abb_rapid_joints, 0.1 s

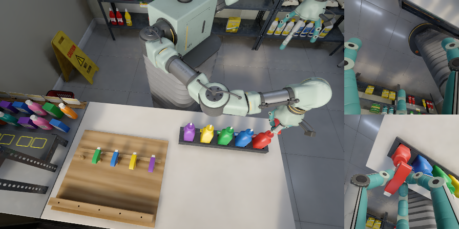R joints 90 14 -75 62 -140 122 -33, 628 -86 237, 6 5 -100, -79 -61 -7, 17, tips 0 -23 146, 9 10 143, -10 10 143. L joints 127 39 -99 98 -104 125 -74, 451 201 416, 0 0 -100, 0 -100 0, 142, tips 0 82 147, 71 -41 147, -71 -41 147. Torso joints 456. Base. Camera 526 -591 879, -34 34 -88, 72 69 -1
T_ROB_R: MoveAbsJ [89.9,14.0,-75.2,61.9,-140.0,122.2,-32.5], vmax, fine, tool0;
T_ROB_R: g_MoveTo 17.2;
T_ROB_R: Set_thumb [0.0,-22.6,146.2];
T_ROB_R: Set_index [9.2,9.8,143.1];
T_ROB_R: Set_middle [-9.8,9.6,143.0];
T_ROB_L: MoveAbsJ [126.7,38.6,-98.5,98.0,-103.8,125.2,-74.0], vmax, fine, tool0;
T_ROB_L: g_MoveTo 142.1;
T_ROB_L: Set_thumb [0.0,82.0,146.6];
T_ROB_L: Set_index [71.1,-41.0,146.5];
T_ROB_L: Set_middle [-71.1,-41.0,146.5];
Set_torso [455.6];
Set_base [0.0,0.0,0.0];

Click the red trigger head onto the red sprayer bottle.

T_ROB_R: MoveAbsJ [89.5,13.1,-75.2,59.9,-139.7,121.3,-33.6], vmax, fine, tool0;
T_ROB_R: g_MoveTo 2.5;
T_ROB_R: Set_thumb [0.0,-3.8,137.7];
T_ROB_R: Set_index [4.2,-6.2,137.1];
T_ROB_R: Set_middle [-5.6,-2.3,138.6];
Set_base [0.1,0.1,0.0];
